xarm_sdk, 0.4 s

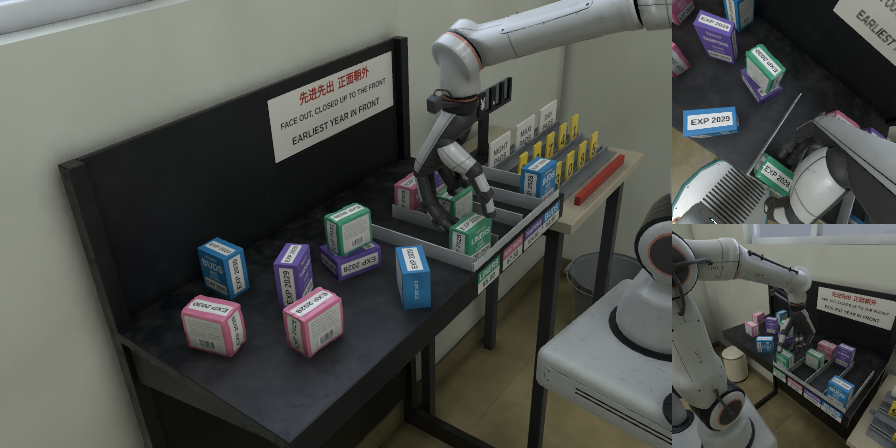R 388 110 84, -54 -7 -84, 83 11 -55, 68, tips 21 22 177, 34 111 178, 9 112 178, -14 57 93, -30 56 84. Base. Camera -262 942 651, 68 -55 -48, -66 -75 -8
arm.set_servo_cartesian([388.3, 109.6, 83.7, -147.0, 0.0, 97.6])
arm.set_gripper_position(424)
arm.move_thumb(21.0, 22.0, 176.9)
arm.move_index(33.6, 111.1, 178.0)
arm.move_middle(9.1, 111.6, 178.4)
arm.move_ring(-13.8, 57.1, 93.4)
arm.move_little(-30.4, 55.8, 84.1)
base.move(0.0, 0.0, 0.0)

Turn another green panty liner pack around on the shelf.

arm.set_servo_cartesian([400.6, 100.0, 136.4, -149.8, 0.1, 76.2])
arm.set_gripper_position(437)
arm.move_thumb(21.0, 20.8, 176.8)
arm.move_index(33.5, 112.0, 178.1)
arm.move_middle(9.0, 112.9, 178.3)
arm.move_ring(-13.8, 57.1, 93.1)
arm.move_little(-30.0, 55.9, 83.9)
